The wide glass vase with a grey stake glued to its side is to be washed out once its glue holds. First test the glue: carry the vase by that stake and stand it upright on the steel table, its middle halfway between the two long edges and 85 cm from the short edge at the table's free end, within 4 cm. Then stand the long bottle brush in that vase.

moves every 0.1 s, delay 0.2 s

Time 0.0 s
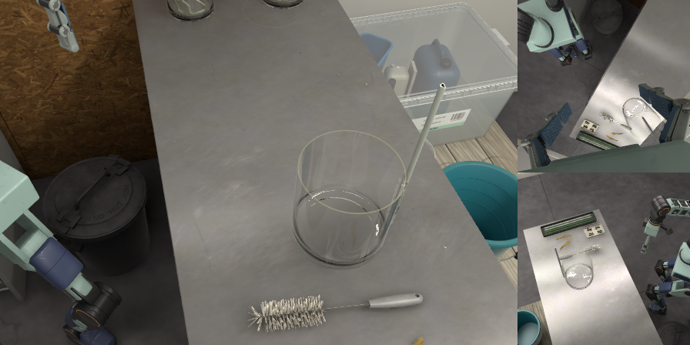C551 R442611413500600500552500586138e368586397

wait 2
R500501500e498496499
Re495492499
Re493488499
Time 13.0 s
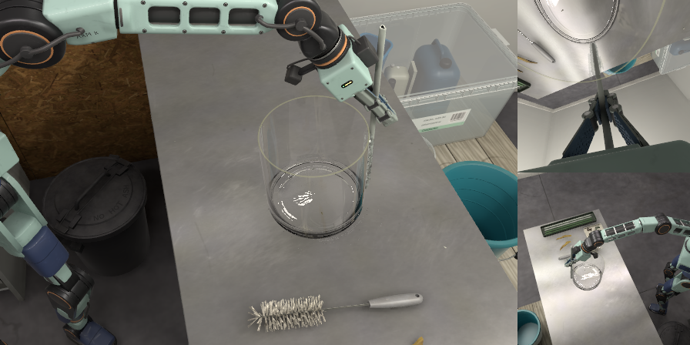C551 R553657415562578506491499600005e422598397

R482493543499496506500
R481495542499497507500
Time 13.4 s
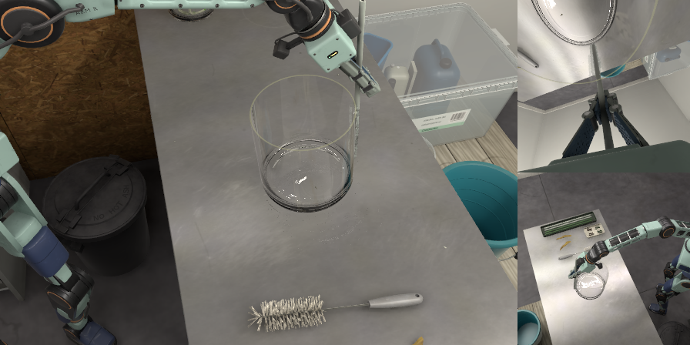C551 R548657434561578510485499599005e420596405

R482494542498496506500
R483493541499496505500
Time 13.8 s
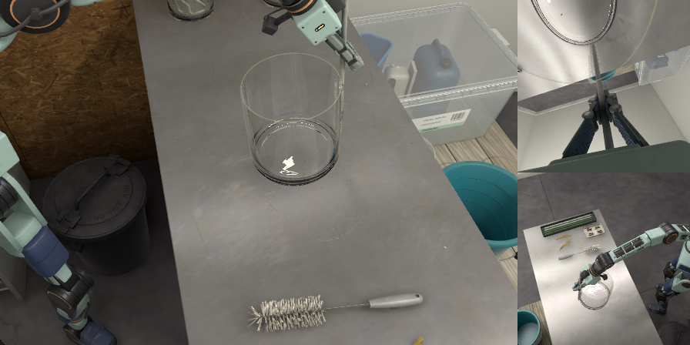C551 R544657454560579513480499598005e419598414

R484498536498497507500
R487501525499498505500
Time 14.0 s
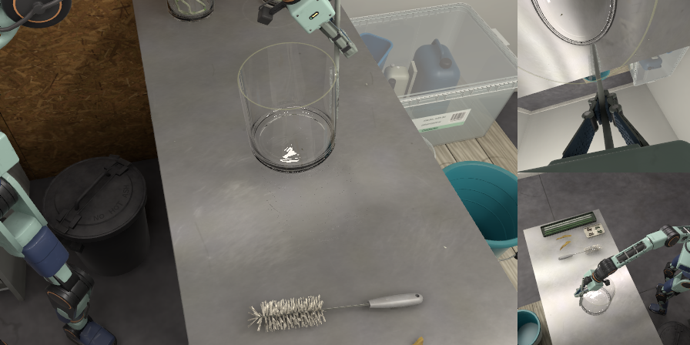C551 R542657463560579515477499597005e419601419

R490504513
R492508502498499504500
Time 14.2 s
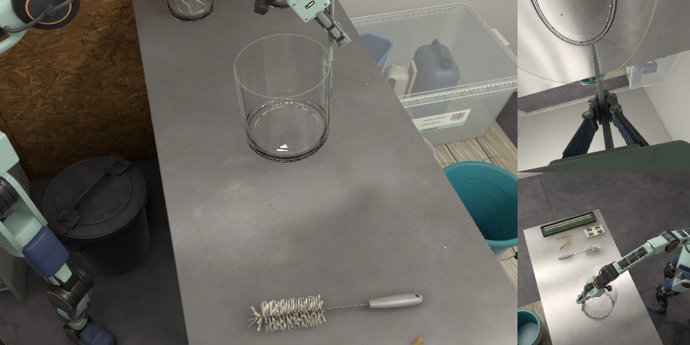C551 R540659472558580516475499597005e419604422

R494510498497499505500
R498510499498499504500
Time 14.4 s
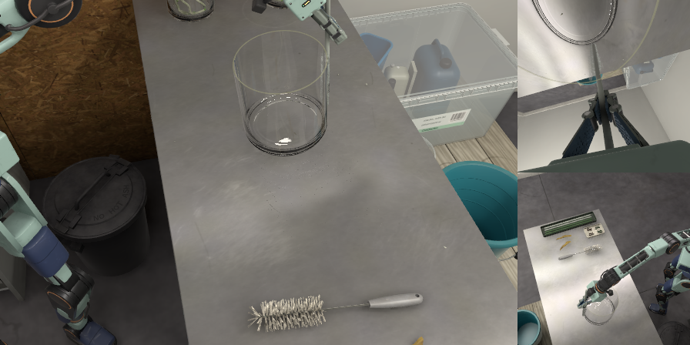C551 R539662474560579517475498597005e419603422

R501507498498500503500
R503502497499501502500
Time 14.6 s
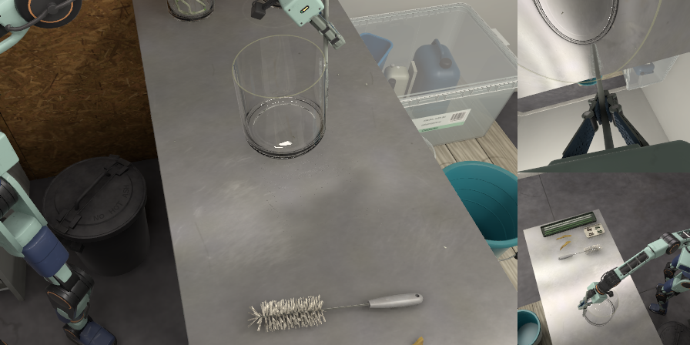C551 R540666475560578517474499596005e419604423

R505502498499500501500
R509503500500500499500
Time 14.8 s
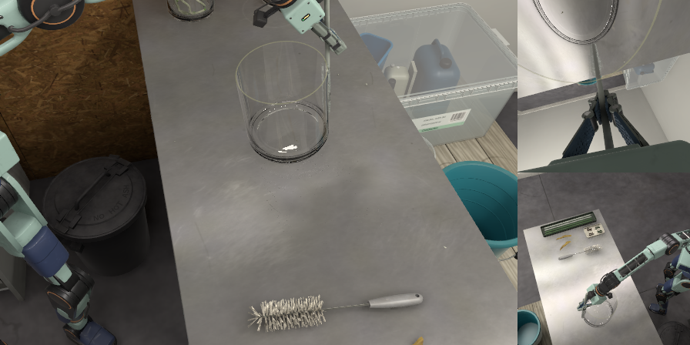C551 R541668475561578517474499597005e420608424

R513503501501500496500
R513502501501500495500
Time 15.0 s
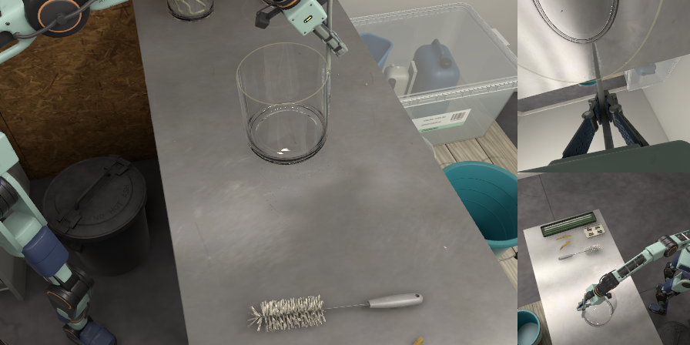C551 R542670474560578517474499597005e422613424

R512505501501500495500
R509502501501500496500
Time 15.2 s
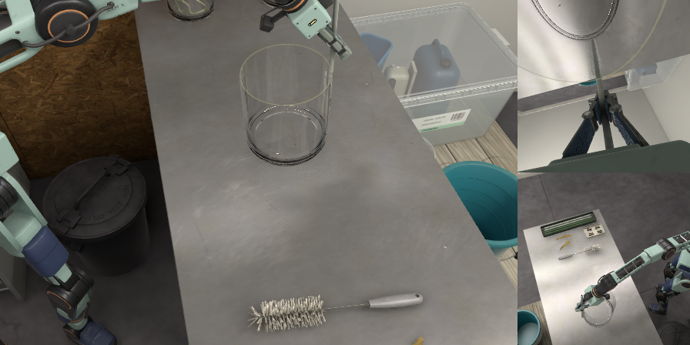C551 R545672475562577517474499597005e423616425

R504499500
hold
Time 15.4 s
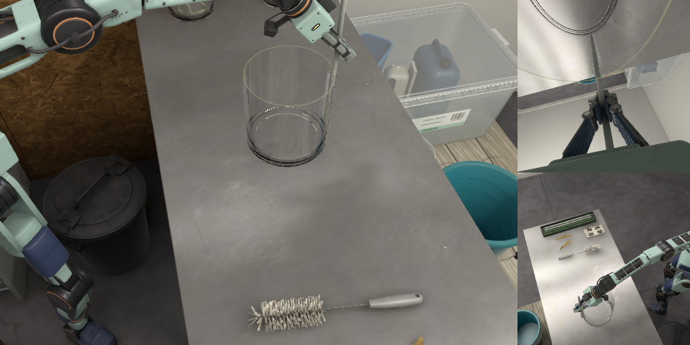C551 R548673475564575518474499597005e424619425

hold
R501499500502500492540
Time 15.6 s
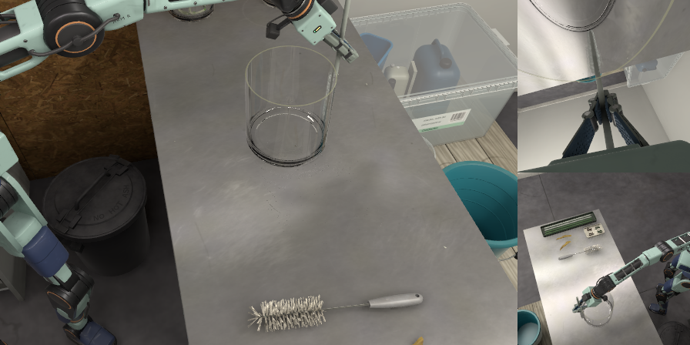C551 R548674475564575518474499597005e424620425

R501499500502500492540
R498501499501500497540
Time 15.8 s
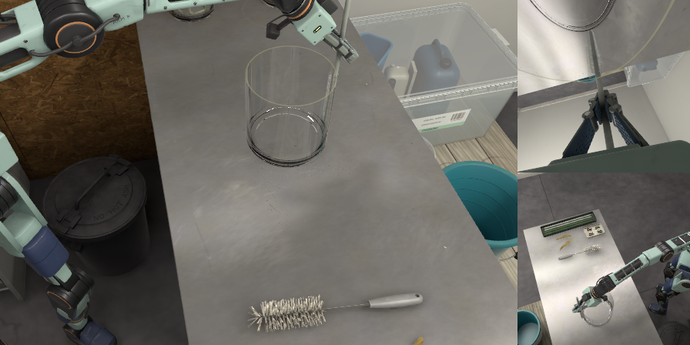C551 R548673475565574518474500597006e422615425

R500502500500500500540
hold
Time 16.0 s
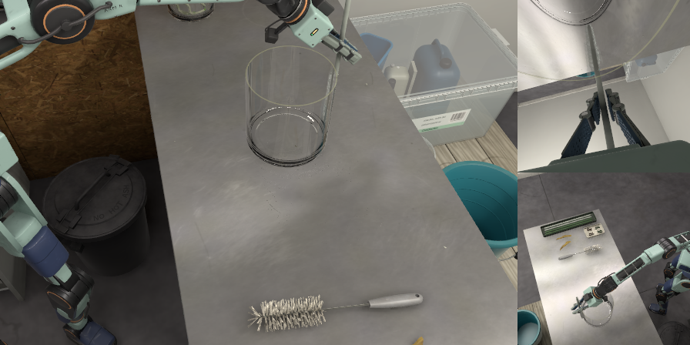C551 R548673475570569519474500597027e422612424

hold
hold
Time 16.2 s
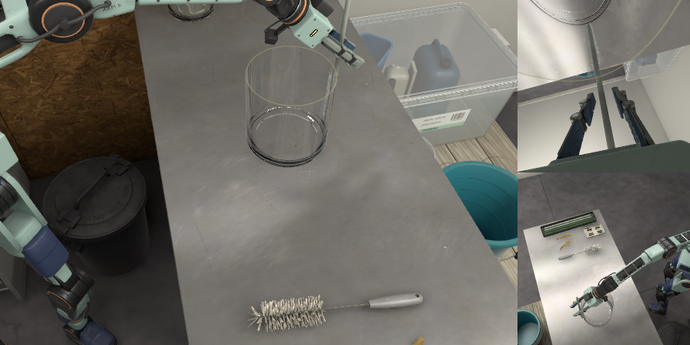C551 R549673475570569519474500597055e421612424

hold
R497499500
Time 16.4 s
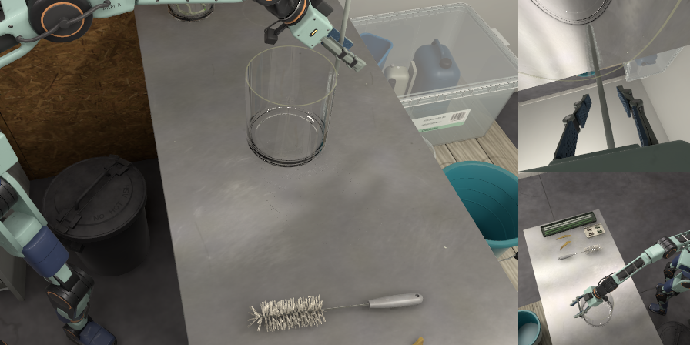C551 R548673475570569519474500597060e421611424

R488494497
R478489494
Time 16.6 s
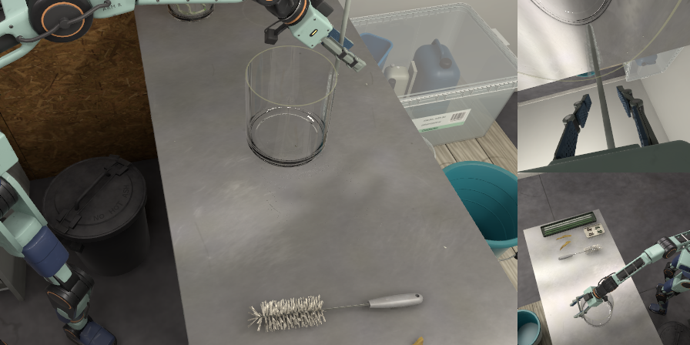C551 R548673475570569519474500597060e421611424

R466482490499501501500
R459479486
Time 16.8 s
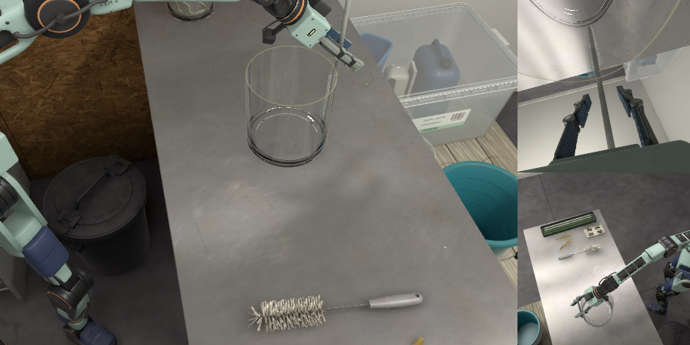C551 R545672474570569519474500597060e418602424

R459478479499501501500
R464480471499501501500
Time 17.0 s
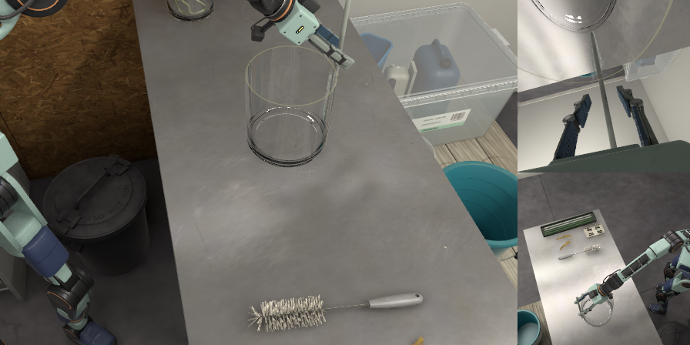C551 R537668472570569518475500597060e411590423

R474485462498501502500
R485491455498501502500
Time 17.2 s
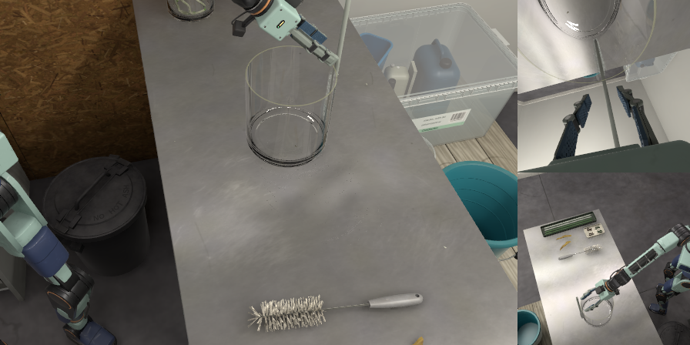C551 R528663467570569518475500597060e404580420

R498498451498501502500
R509505450498502502500
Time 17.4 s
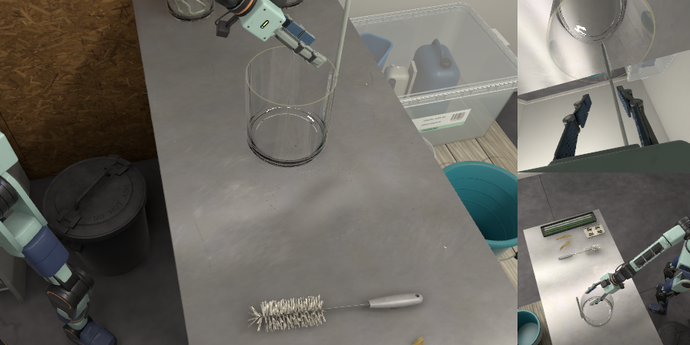C551 R523660458569570516476502597060e400575415

R517511450
R519514453499501502500
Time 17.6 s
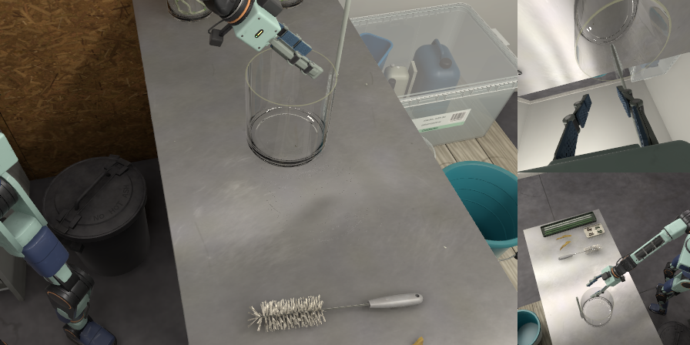C551 R523660448569571515477503597060e401574409

R520516454499501501500
R520518456499501501500
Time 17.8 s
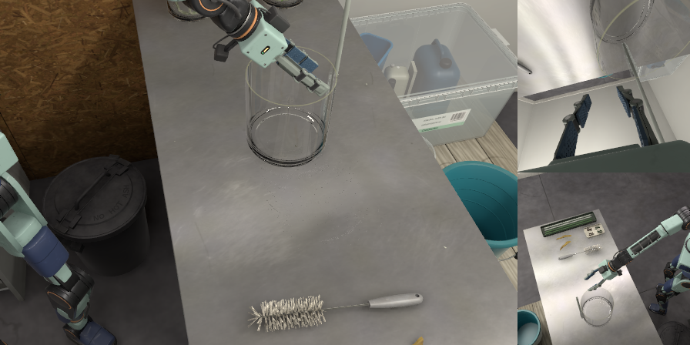C551 R527663437568572513478503597060e405576403

R520521456499501501500
R518523456499501501500
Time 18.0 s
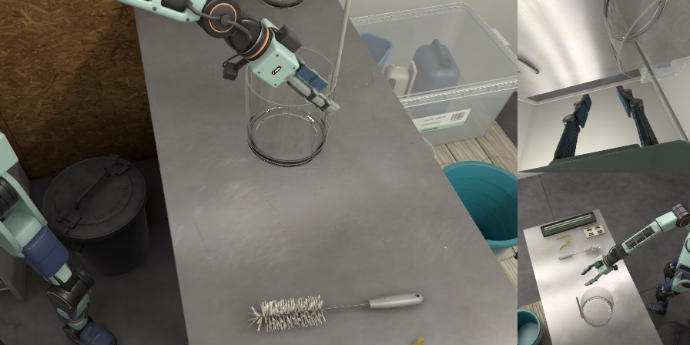C551 R531666428568572512478504598060e408579397

R515525456498501500500
R513525457498501500500
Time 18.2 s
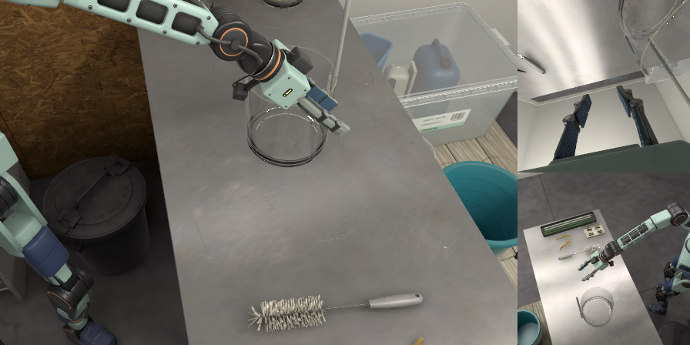C551 R535671418567573511479504598060e412583391

R510526458499501500500
R506528457499501500500
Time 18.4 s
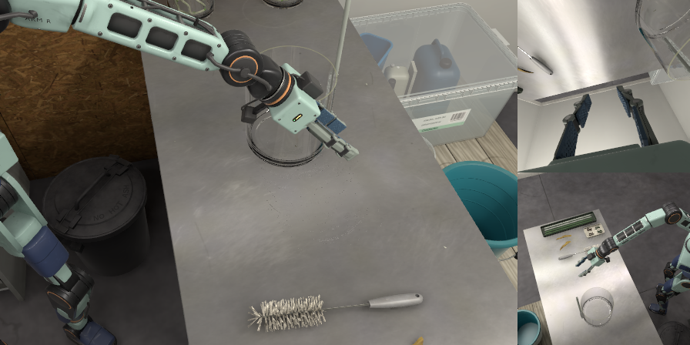C551 R538677409567574510480506598060e415587386

R503529458499501501500
R500530459499502501500
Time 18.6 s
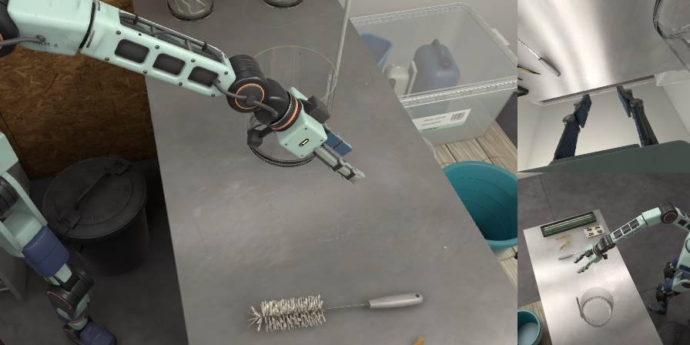C551 R540682399567574509480506598060e417591381

R498531459
R497530459499501500500
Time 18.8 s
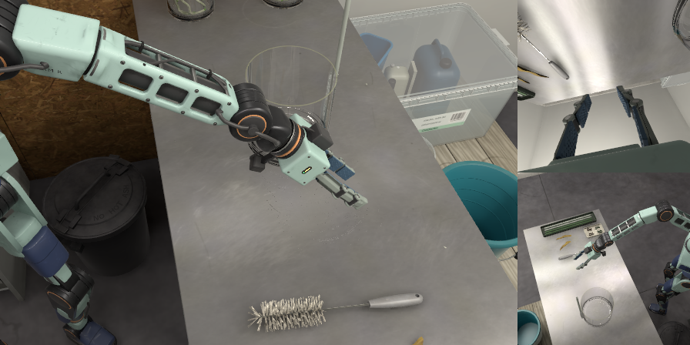C551 R541689390566575507481507598060e419595375

R497531457498501501500
R500530459498501501500
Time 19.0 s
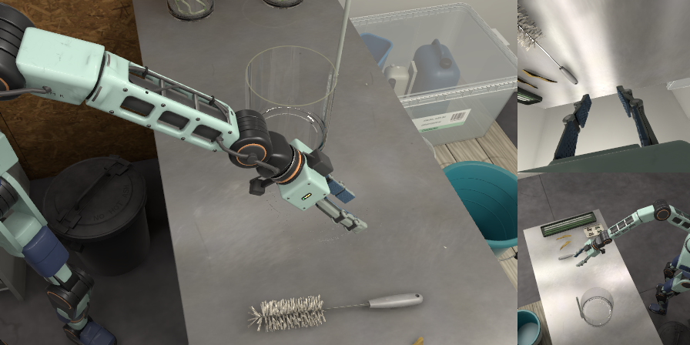C551 R540696381566575506482507598060e420599370

R504529460499501501500
R508528461499501501500
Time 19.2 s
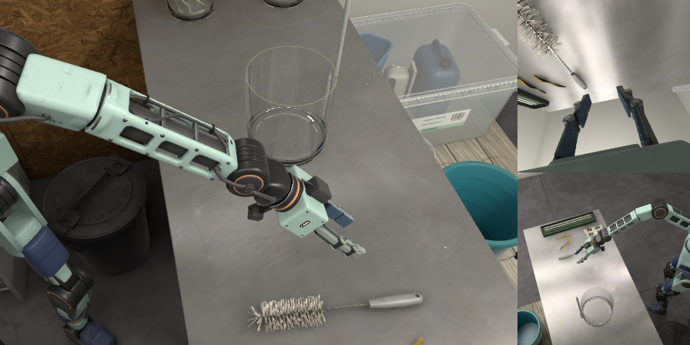C551 R540702372565576505483509598060e421604365

R509521470499501500500
R507514480499501500500
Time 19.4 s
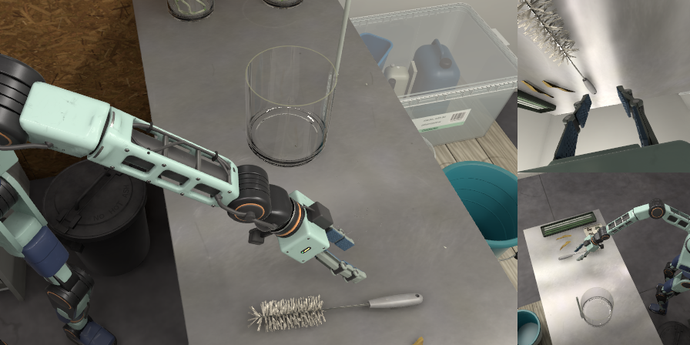C551 R541709363565576504483509598060e422611359

R504505491
hold
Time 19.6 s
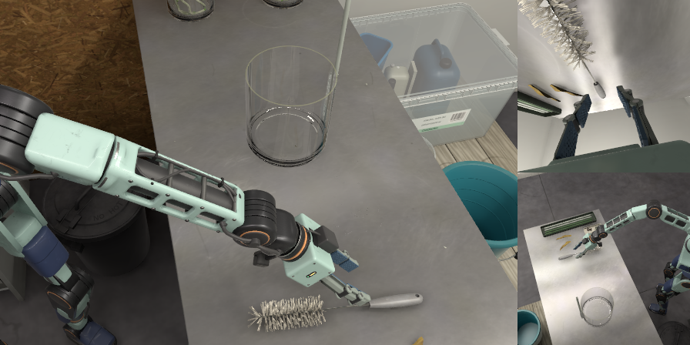C551 R543713357565576503484510598060e422616357

R500500500
hold
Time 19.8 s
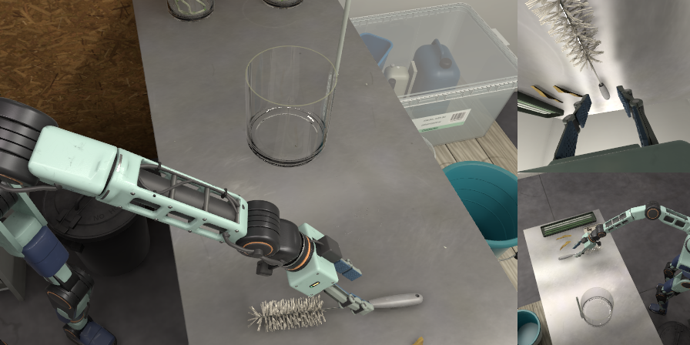C551 R544713356564576503484510598060e422616357

R502502500
R508509501
